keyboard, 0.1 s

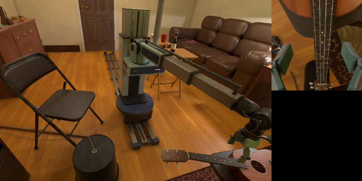R 528 568 367, 0 100 0, -11 0 -99, 84. Base. Camera 1165, 4 55 83, 100 -7 0

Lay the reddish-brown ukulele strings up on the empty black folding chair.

> f3 s2
